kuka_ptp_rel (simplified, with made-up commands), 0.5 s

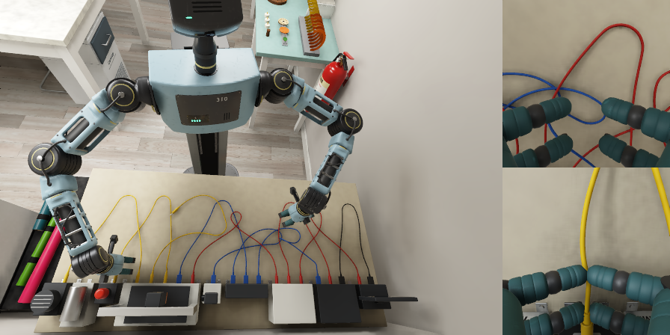R joints 50 59 -68 79 73 -73 -59, 487 -389 21, 0 0 -100, 22 98 0, 0, tips 19 -6 109, 19 8 108, -19 8 109, -19 -7 109. L joints 65 62 -81 105 75 -81 -39, 451 277 101, 0 0 -100, -13 99 0, 22, tips 19 19 109, 19 -19 109, -19 -19 109, -19 19 109. Torso joints 798. Base. Camera 623 -53 984, -42 21 -88, 21 97 13

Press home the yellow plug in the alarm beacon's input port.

R: PTP_REL {A1 0.86, A2 -1.99, A3 0.12, A4 -3.41, A5 0.01, A6 -0.41, A7 -1.64}
L: PTP_REL {A1 0.03, A2 -0.45, A3 -0.03, A4 -0.66, A5 0.05, A6 -0.06, A7 -0.22}
L: GRIP(22.1)
